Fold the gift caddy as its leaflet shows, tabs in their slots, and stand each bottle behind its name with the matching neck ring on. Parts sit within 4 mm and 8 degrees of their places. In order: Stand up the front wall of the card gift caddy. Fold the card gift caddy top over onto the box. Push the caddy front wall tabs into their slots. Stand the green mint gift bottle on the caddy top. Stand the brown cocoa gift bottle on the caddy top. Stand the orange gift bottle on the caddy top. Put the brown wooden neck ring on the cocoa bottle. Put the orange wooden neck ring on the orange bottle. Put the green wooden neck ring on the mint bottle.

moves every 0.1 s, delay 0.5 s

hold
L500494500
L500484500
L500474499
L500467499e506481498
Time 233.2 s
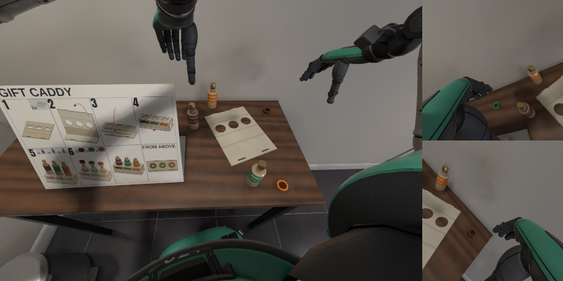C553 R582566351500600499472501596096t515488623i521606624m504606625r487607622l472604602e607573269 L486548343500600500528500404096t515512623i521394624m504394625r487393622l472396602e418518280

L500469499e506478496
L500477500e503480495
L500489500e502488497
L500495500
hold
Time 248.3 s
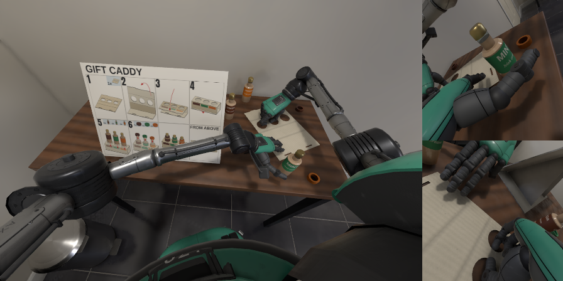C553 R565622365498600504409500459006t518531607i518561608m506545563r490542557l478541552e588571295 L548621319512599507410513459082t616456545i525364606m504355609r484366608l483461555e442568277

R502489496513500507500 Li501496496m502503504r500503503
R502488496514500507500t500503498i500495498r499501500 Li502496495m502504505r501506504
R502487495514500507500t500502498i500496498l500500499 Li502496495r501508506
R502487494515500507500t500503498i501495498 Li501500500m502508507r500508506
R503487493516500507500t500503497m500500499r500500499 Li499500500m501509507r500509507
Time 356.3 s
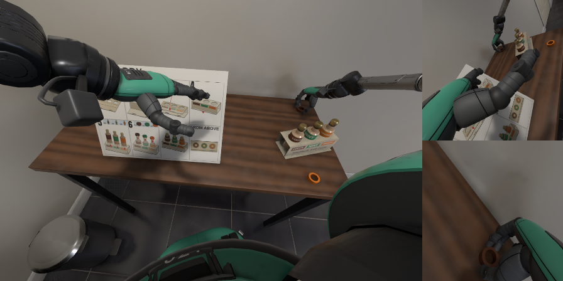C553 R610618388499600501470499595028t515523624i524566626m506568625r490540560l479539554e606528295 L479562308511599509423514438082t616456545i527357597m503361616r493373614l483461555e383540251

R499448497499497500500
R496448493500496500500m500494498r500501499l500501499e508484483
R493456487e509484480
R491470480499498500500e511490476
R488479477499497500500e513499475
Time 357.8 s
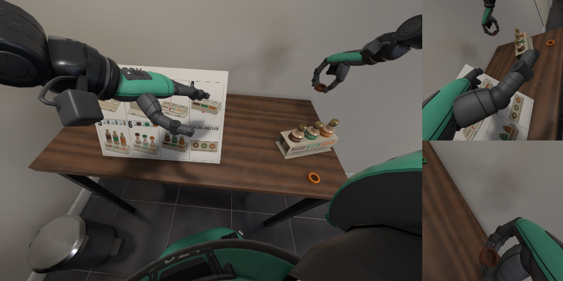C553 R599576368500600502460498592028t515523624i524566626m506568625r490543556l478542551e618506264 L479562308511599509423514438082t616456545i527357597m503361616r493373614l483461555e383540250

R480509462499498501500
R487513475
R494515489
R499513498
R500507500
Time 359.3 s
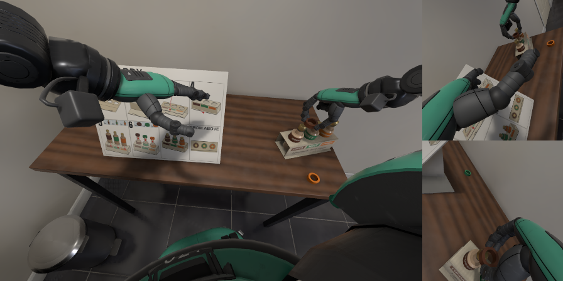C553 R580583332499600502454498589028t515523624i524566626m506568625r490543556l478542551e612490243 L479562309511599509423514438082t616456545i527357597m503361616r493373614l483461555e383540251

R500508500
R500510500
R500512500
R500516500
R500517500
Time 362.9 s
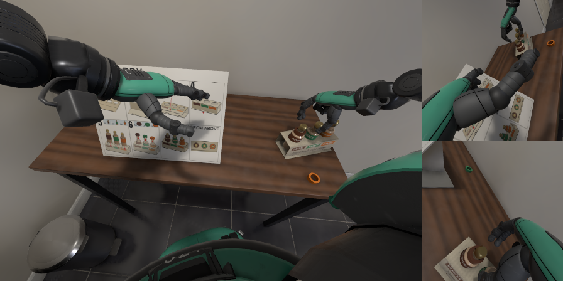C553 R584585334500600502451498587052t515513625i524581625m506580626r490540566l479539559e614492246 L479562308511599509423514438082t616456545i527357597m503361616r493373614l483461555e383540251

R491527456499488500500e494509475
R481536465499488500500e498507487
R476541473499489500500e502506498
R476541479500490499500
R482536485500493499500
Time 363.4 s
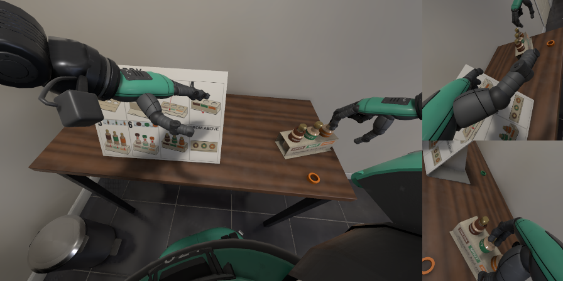C553 R600582318499600502435498576052t515513625i524581625m506580626r490540566l479539560e616504224 L479562308511599509423514438082t616456545i527357597m503361616r493373614l483461555e383540251

R490530491
R497521497
hold
R500502500
hold
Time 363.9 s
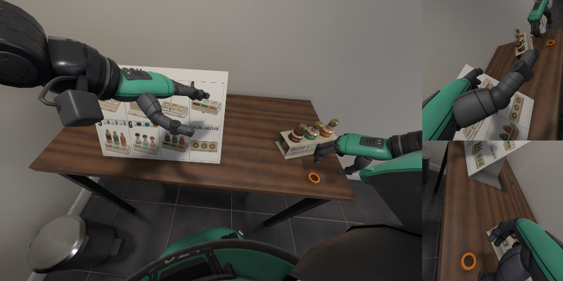C553 R591599303499600502423498563052t515513625i524581625m506580626r490540566l479539560e616508218 L479562309511599509423514438082t616456545i527357597m503361616r493373614l483461555e383540251

hold
hold
R504509500
R507517500499500501500
R505521500
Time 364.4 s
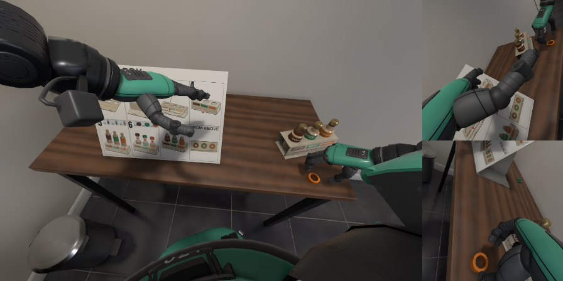C553 R589608301499600502421498561052t515513625i524581625m506580626r490540566l479539560e618511221 L479562309511599509423514438082t616456545i527357597m503361616r493373614l483461555e383540251

R503519500
R501514500
R500509500
hold
hold
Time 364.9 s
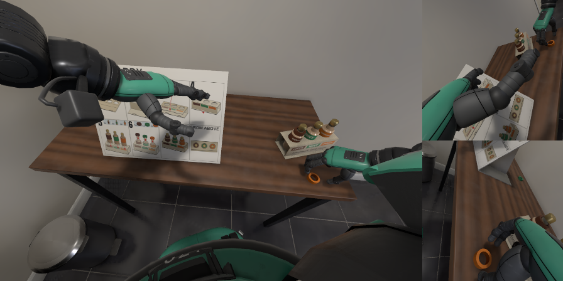C553 R590613301498600501421498561052t515513625i524581625m506580626r490540566l479539560e619513222 L479562309511599509423514438082t616456545i527357597m503361616r493373614l483461555e383540251

hold
R500500500t500503500i500497500m500497500
R500499500t500505500i500495500m500495500
Ri500495500m500495500
R500499500t500505500i500495500m500495500
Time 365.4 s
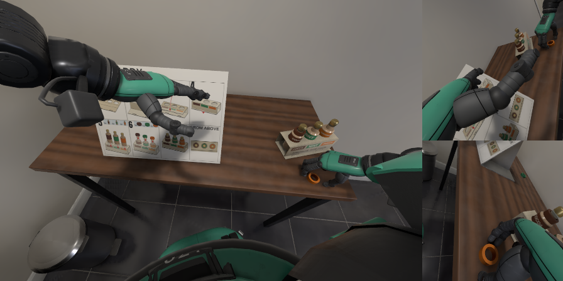C553 R591618301499600501421499561052t515513625i524581625m506580626r490540566l479539560e621517225 L479562309511599509423514438082t616456545i527357597m503361616r493373614l483461555e383540251

Rt500504500i500495500m500494500
Rt500504500i500495500m500494500
Rt500505500i500495500m500494500
Rt500505500i500495500m500494500
Rt500505500i500495500m500494500
Rt500502499i500499500m500499499
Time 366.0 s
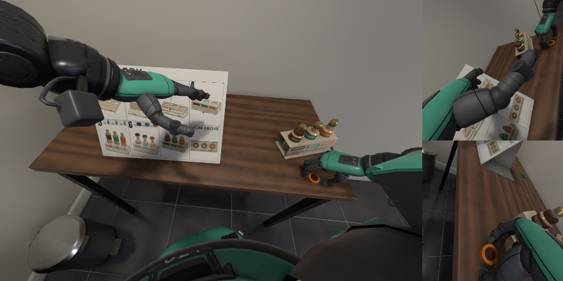C553 R591618301499600501421498561042t515518625i524575625m506575626r490540566l479539560e620516225 L479562309511599509423514438082t616456545i527357597m503361616r493373614l483461555e383540251

Rt501508498i499498499m500497498r500500499l500500499
Rt501514497i499496499m500495498r500500497l500500497
Rt501516496i499494498m500493497
Rr500500497l501500497
Ri499492498m499492497r500500497l501501497
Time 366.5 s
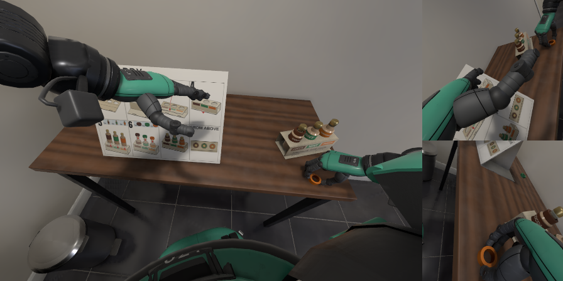C553 R591618301498600501421498561030t515522625i524568626m506566626r490540566l479539560e620516225 L479562309511599509423514438082t616456545i527357597m503361616r493373614l483461555e383540251

hold
R500498500r499500497l500500498
R500489500t501514497r499500497l500500498
R499477501
R494464507500503500500r500501497l500501498
R488455513500505500500e491476495
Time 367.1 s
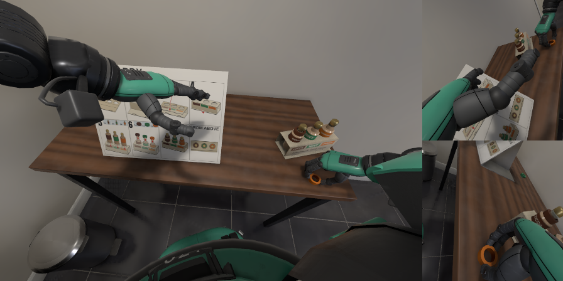C553 R591618301498600501421498561028t515524624i524569625m507567625r491540562l479539556e620516225 L479562309511599509423514438082t616456545i527357597m503361616r493373614l483461555e383540251

R484451518500507500500
R483450522500508500500m500493498r500501499l500501499
R484450525500508501500
R487452528500508501500
R495460536500509501500t500515497r500502499
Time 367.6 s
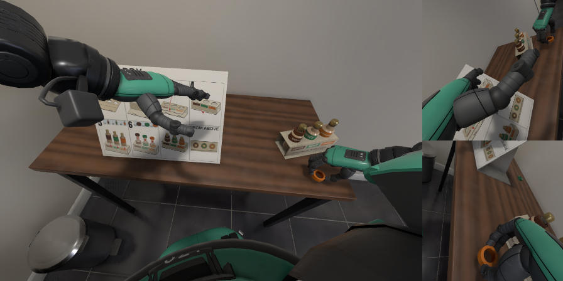C553 R590609302499600501422498562028t515524624i524568625m506566625r490540558l479540553e618512222 L479562309511599509423514438082t616456545i527357597m503361616r493373614l483461555e383540251

R505470545500510500500e503489530
R517483550500510500500e507496536
R527493548501509500500e508504534
R539499538501509501500e508510524
R548501526501509500500e506510514
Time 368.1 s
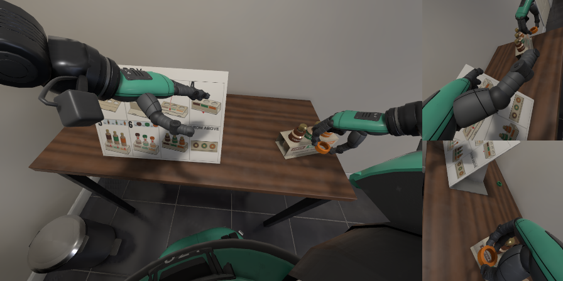C553 R582584313499600501431499572028t515524624i524568625m506566625r490542556l478542551e614501223 L479562309511599509423514438082t616456545i527357597m503361616r493373614l483461555e383540251

R550504513501508500500
R544509504501506499500
R527514500
R511516500
R502511500
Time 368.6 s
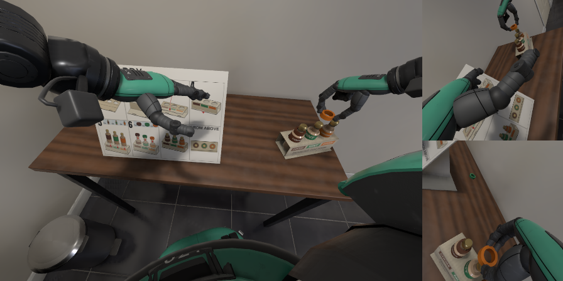C553 R592576336498600501443499582028t514524624i524568625m506566625r490543556l478542551e618500238 L479562308511599509423514438082t616456545i527357597m503361616r493373614l483461555e383540250

hold
hold
hold
hold
R499501502
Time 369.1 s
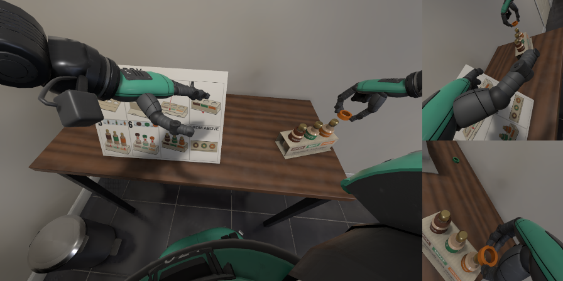C553 R610581339499600502451498587028t514524624i524568625m506566625r490543556l478542551e620505240 L479562309511599509423514438082t616456545i527357597m503361616r493373614l483461555e383540251

R498502504
R498502505
R499502504
R499505503
R499507501
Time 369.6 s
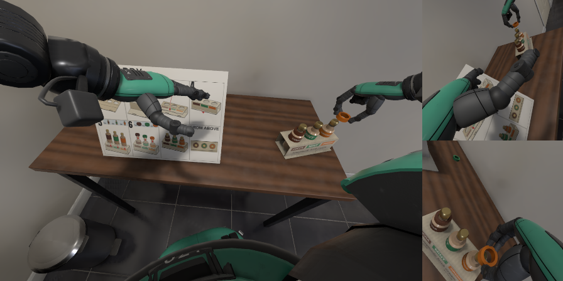C553 R610582339499600502451498587028t514524624i524568625m506566625r490543556l478542551e620506240 L479562309511599509423514438082t616456545i527357597m503361616r493373614l483461555e383540251

R500509500
R500510500
R500512500
R500515499
R500517500
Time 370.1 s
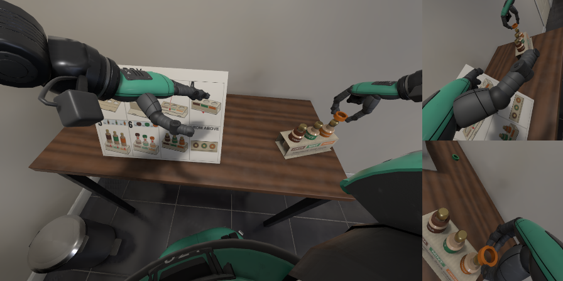C553 R609584341499600502451498587028t514524624i524568625m506566625r490543556l478542551e620507242 L479562308511599509423514438082t616456545i527357597m503361616r493373614l483461555e383540251

R500519500
R500514500
R500509500500501500500t502515497
hold
hold
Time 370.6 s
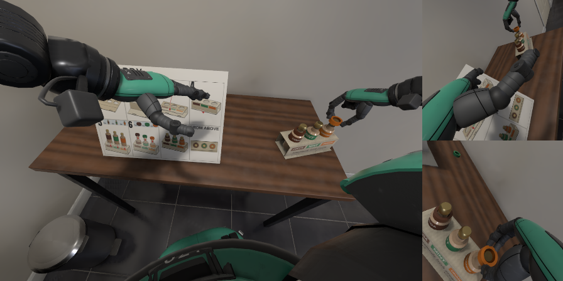C553 R609590341499600502451498587028t514524624i524568625m506566625r490543556l478542551e621509244 L479562308511599509423514438082t616456545i527357597m503361616r493373614l483461555e383540251

hold
hold
Rt501508499i500496500m500496499
Rt499500500i500499500m500499500
Rt500499500i500501500m500501500
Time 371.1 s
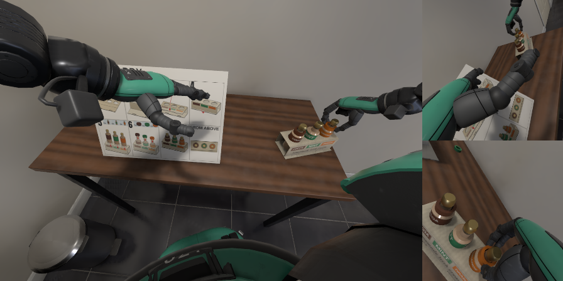C553 R609596341499600502451498587028t515524625i524568625m506566625r490543556l478542551e622511246 L479562308511599509423514438082t616456545i527357597m503361616r493373614l483461555e383540251

Rt500499500i500502500m500502500
Rt500498500i500503500m500503500
Rt500498500i500503500m500503500
Rt500493500i500508500m500509500r500498504l500499503
Rt501492500i500509500m500511500
Rr500498507l501498506
Rr500500504
Rr500500504l500500503
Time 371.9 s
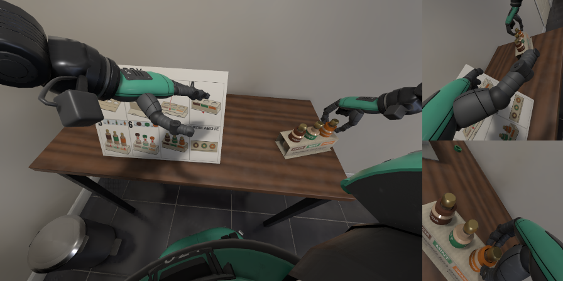C553 R609596341499600502451498587033t514522625i524570625m506569626r490543556l478542551e622511246 L479562308511599509423514438082t616456545i527357597m503361616r493373614l483461555e383540251

Rl500500502
Rr500500502l500500502
hold
R500494500r500499501
R500484500r500499501
